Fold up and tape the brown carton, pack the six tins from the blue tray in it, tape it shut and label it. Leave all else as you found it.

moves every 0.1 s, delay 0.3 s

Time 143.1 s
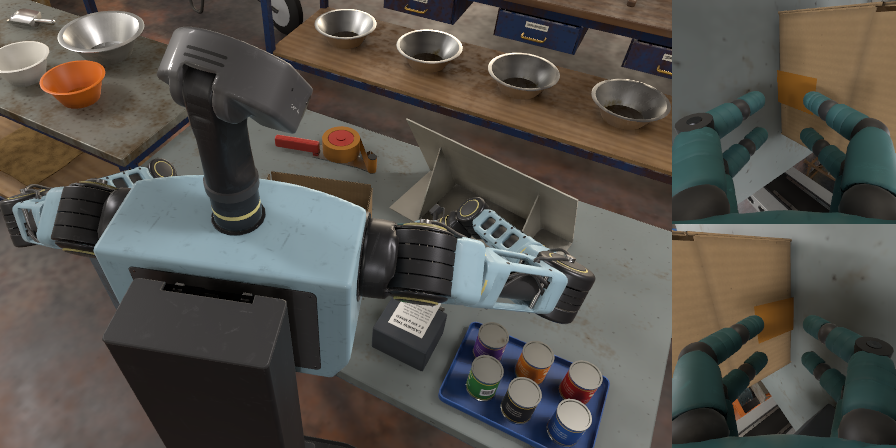C547 R529748458425565513564576489033t519475631i519524631m481525631r481476631e585681382 L437748475575564486563424486032t519524631i519476631m481476631r481524631e362682421

R533482473495500492500 L499481502530529500500t500513500i500483499m500482499r500518499
R533482473495500492500 L499481501529529500500t500505499
R533482473495500492500 L499481501529530500500
R533482473495500492500 L499481501528531500500
R533482473495501492500 L499481501528531501500t500501500
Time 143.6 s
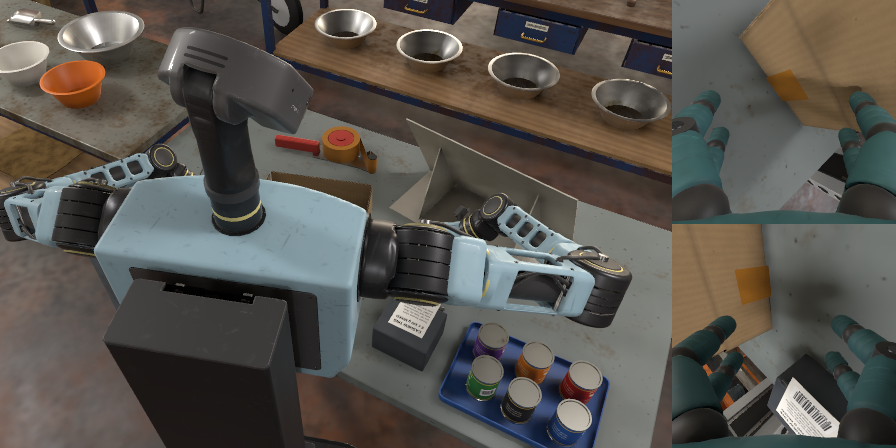C547 R544741447433574510572567483079t519452631i519547631m481547631r481453631e592668373 L437741476569571488546443431110t519563632i519437632m481438632r481563632e359678421

R533482473495501492500 L500481502527531501500
R533482473495501492500 L499481501527532501500
R533482472496500492500 L499482502526533501500
R532482472496500492500 L499481501525533501500
R532482472496500492500 L499481501524533501500
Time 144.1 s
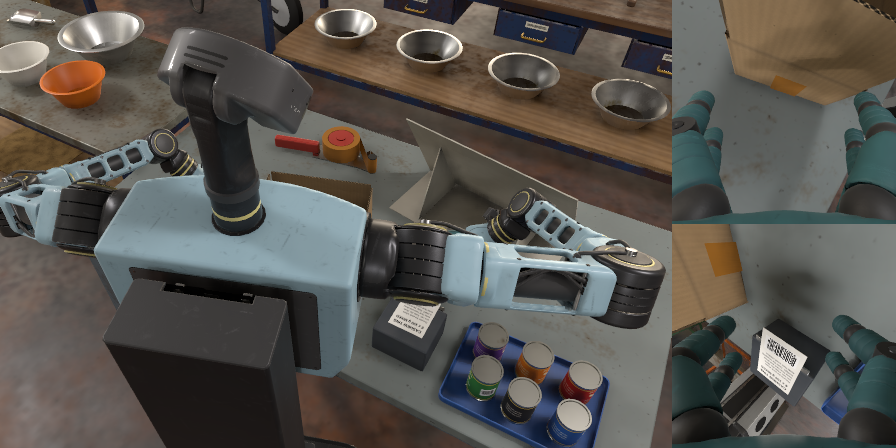C547 R559734435443582505580556478080t519452631i519548631m481548631r481452631e595655364 L437733477563577489506481402112t519566631i519434631m481434631r481567631e358675422

R532482473495501492500 L499481501524534501500e500491506
R533482473495501492500e495479483 L499482501524534501500e501492506
R533483473495501492500 L499482502523535501500
R533482473496501492500 L499481501522535501500
R532483472496501492500 L499481501522535502500
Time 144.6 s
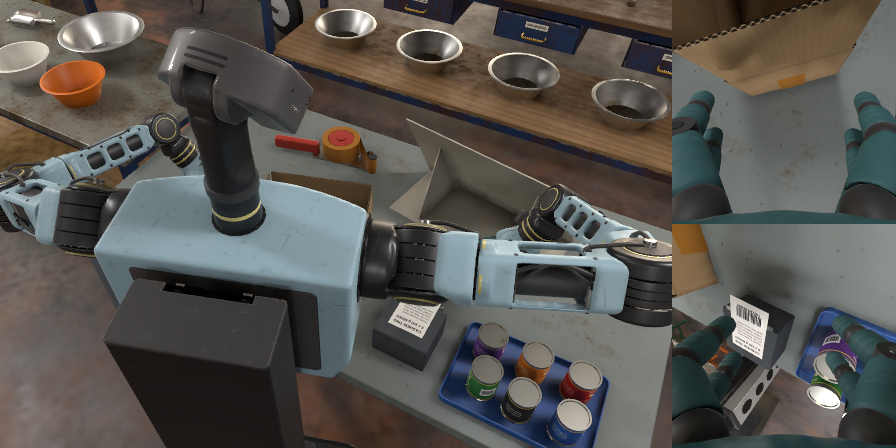C547 R573726424454589501586545475080t519452631i519548631m481548631r481452631e594641356 L436725478556582490458518411112t519566631i519434631m481433631r481567631e358672423

R532482473496501492500 L499481501522535502500
R532482473496500491500 L499482502521536502500
R532482473496500491500 L499482502520537502500
R532482473496501491500 L499481502519537502500
R532483472496501492500 L499481501519537502500
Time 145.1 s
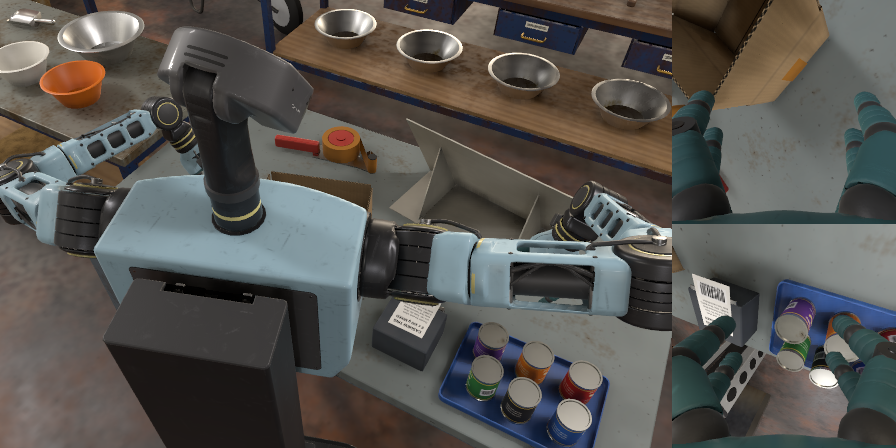C547 R588719412465593496590533470080t519452631i519548631m481548631r481452631e591632348 L436717479549587492420540455112t519566631i519434631m481433631r481567631e358670426

R532483472496501492500 L499481501518537502500
R532482472496501491500 L499481501518538503500
R532482473496501491500 L499482501517538503500
R532482473496501491500 L499482501516538503500
R532483473496501491500 L499482501516538503500
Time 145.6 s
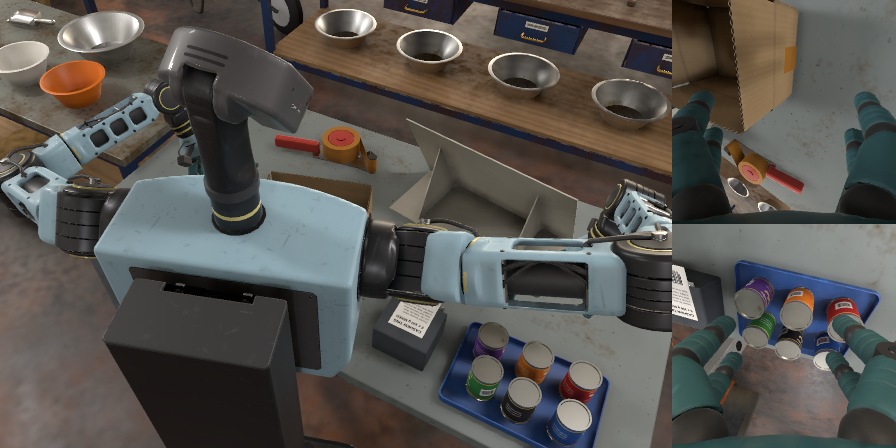C547 R603711401477597492593520468080t519452631i519548631m481548631r481452631e587624343 L435709480541591493411542516112t519566631i519434631m481433631r481567631e360668429

R532482473497501491500 L499481501515538503500e506491510
R530483474497501491500 L499481501514539503500
R521488481498501494500 L499482501513539503500
R510494490 L498482502513540503500
L498482502513540504500
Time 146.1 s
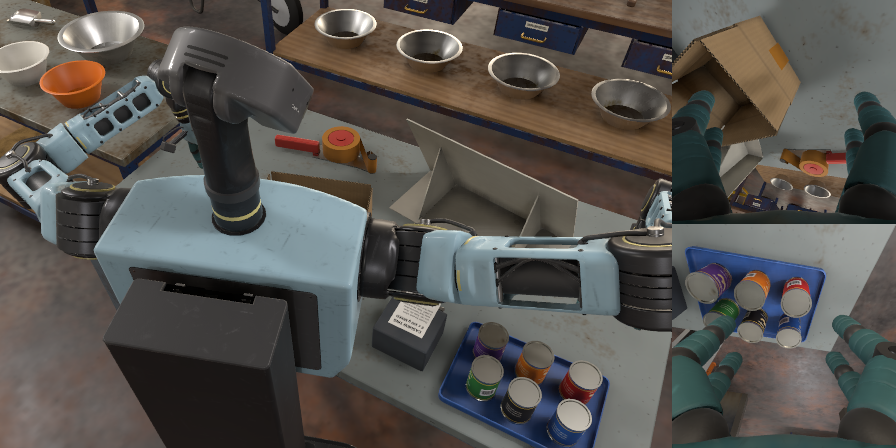C547 R618704389489599487594506466080t519452631i519548631m481548631r481452631e583619339 L435701481533594494435527571112t519566631i519434631m481433631r481567631e363666432

L499481501512539504500
L499481501510537504500
R499499499 L498482501508532503500
L498482501505521502500
L498482501503510501500
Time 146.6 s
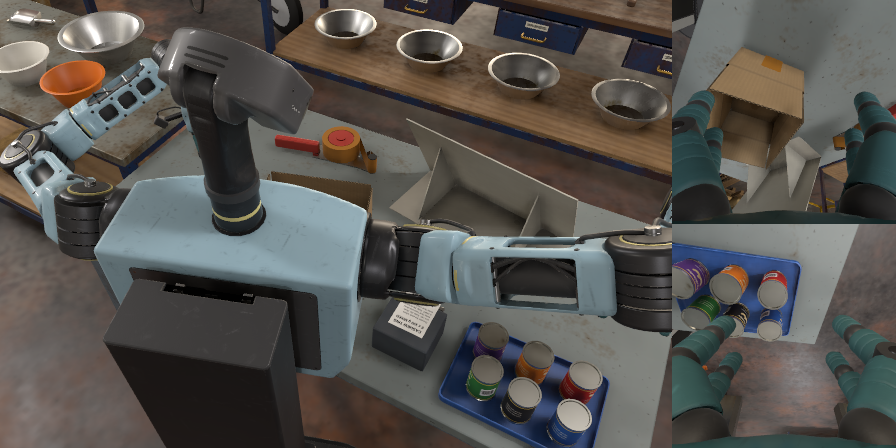C547 R624701385494599485594500465080t519452631i519548631m481548631r481452631e582617338 L435693482525597496487508599112t519566631i519434631m481434631r481567631e366663437

L498482501
L498482501
L498481501e502488504
L498481501e500484503
L498481501e500483503
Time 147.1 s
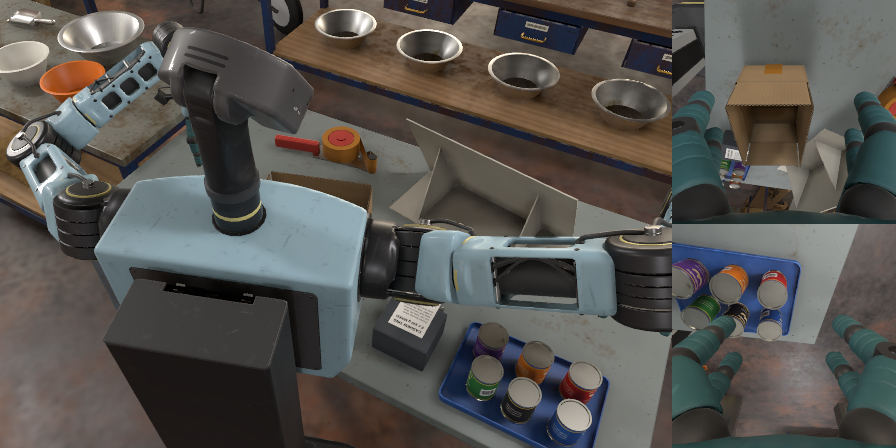C547 R624701385494599485594500465080t519452631i519548631m481548631r481452631e581617338 L434685482520598496517500599112t519566631i519434631m481434631r481567631e368660439

L498482501e501485503
L498482501e500484502
L498482502e501486502
L498482502e501484502
L498483501e501484502
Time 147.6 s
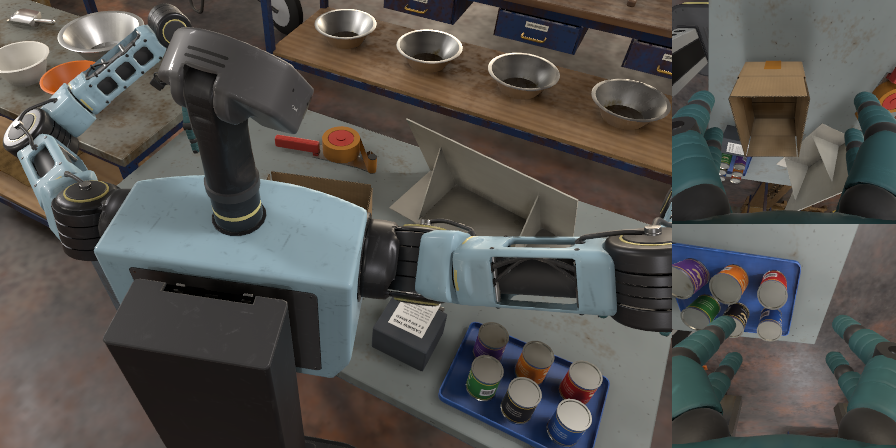C547 R624701385494599485594500465080t519452631i519548631m481548631r481452631e581617338 L434677483520598497517500599112t519566631i519434631m481434631r481567631e369655441

L498488500
hold
hold
hold
hold
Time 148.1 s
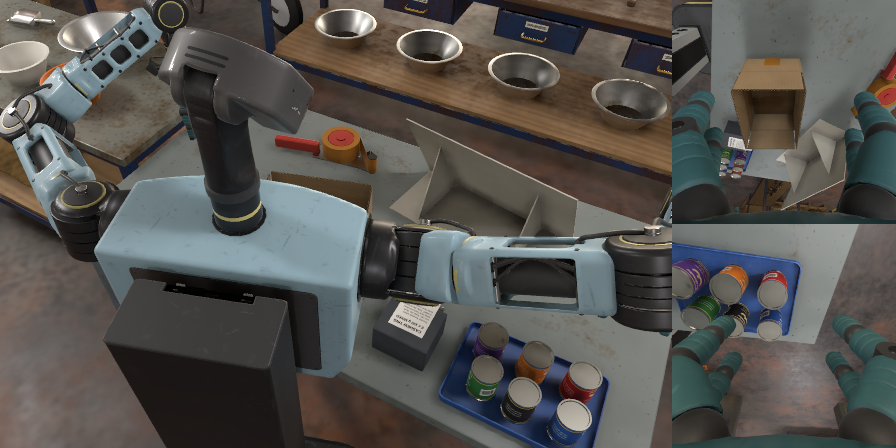C547 R624701385494599485594500465080t519452631i519548631m481548631r481452631e581617338 L434670484520598497517500599112t519566631i519434631m481434631r481567631e369648441

hold
hold
L498499499
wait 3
B500501499
B496509492
B490522480
B484536469
B481542464
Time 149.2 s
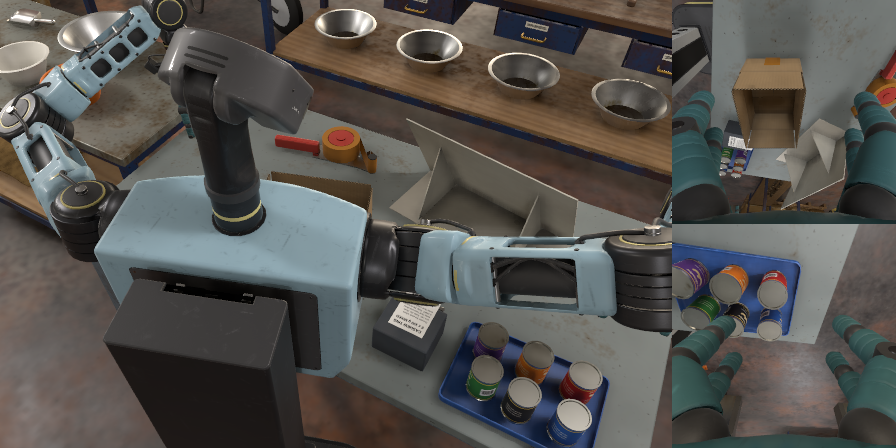C547 R624701385494599485594500465080t519452631i519548631m481548631r481452631e581617338 L433670484520598497517500599112t519566631i519434631m481434631r481567631e369648441

B483539467
B488526477
B495511490
hold
hold
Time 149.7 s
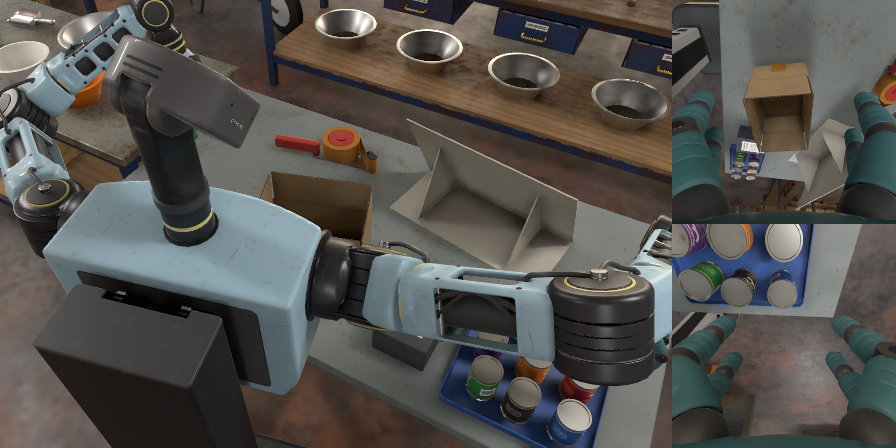C547 R606700364494599486590500456080t519452631i519548631m481548631r481452631e561617322 L426669482520598495526500596112t519566631i519434631m481434631r481567631e359648446

hold
hold
hold
hold
hold
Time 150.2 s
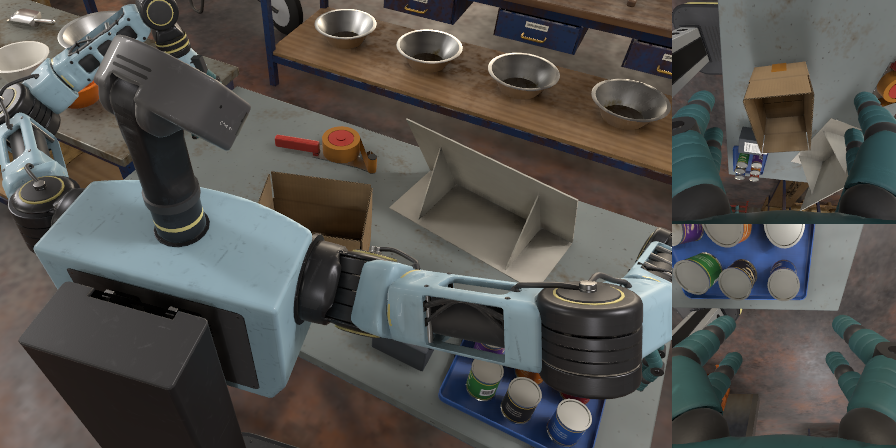C547 R606702362492599486589501454080t519452631i519548631m481548631r481452631e558617320 L429670483519598494528500596112t519566631i519434631m481434631r481567631e359648448

L502500500
hold
hold
hold
hold
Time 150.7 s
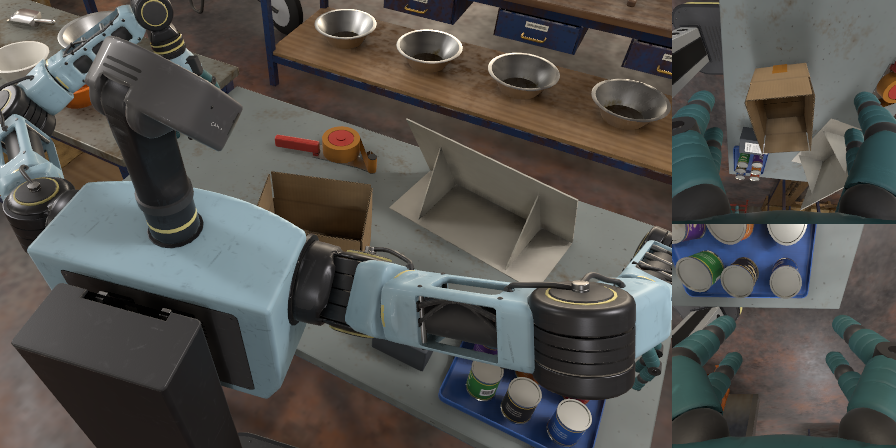C547 R605701362493599486589500454080t519452631i519548631m481548631r481452631e558617320 L428670483520598494528500596112t519566631i519434631m481434631r481567631e359648448

R499502500e501504501 L499503499e501503500
R500510500e501510501 L500510499e501510500
R499519499e501519501 L499519499e500518500
R499527499e501525501 L499527499e500525500
R498532499e502529501 L498532499e499529500
